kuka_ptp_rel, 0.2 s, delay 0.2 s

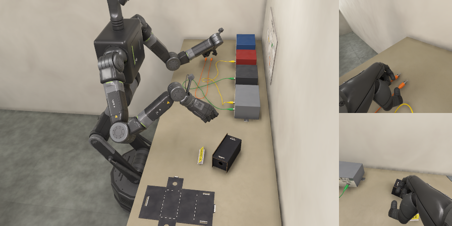R joints 20 46 -6 120 44 -82 55, 470 -289 173, 14 40 -91, 94 -34 0, 12, tips 17 28 106, 18 66 107, 6 44 74, -10 40 66, -22 39 60. L joints 32 9 18 80 -46 -114 127, 424 515 55, 26 39 -88, 91 -41 8, 12, tips 18 -28 106, 18 -66 108, 6 -44 75, -10 -41 66, -21 -39 60. Torso joints 374. Base. Camera 562 -1419 1112, -18 76 -63, 98 18 -7

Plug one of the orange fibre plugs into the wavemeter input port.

R: PTP_REL {A1 -0.06, A2 -0.01, A3 0.00, A4 0.05, A5 -0.05, A6 0.02, A7 0.02}
L: PTP_REL {A1 5.53, A2 -0.40, A3 6.27, A4 -9.13, A5 -5.28, A6 0.37, A7 5.41}
L: GRIP(12.3)
